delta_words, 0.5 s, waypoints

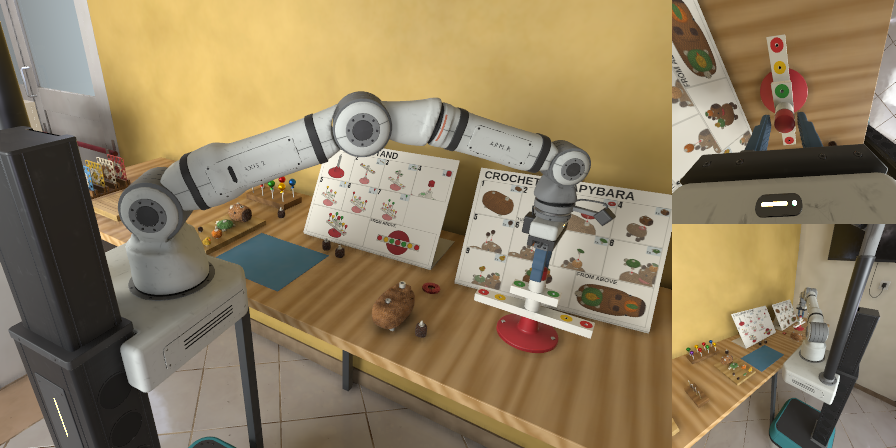R 406 474 785, -1 100 0, -60 -1 -80, 38. Base. Camera 631, 0 43 91, 100 1 0

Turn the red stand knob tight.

R tipaway 0 close 38 B500500500
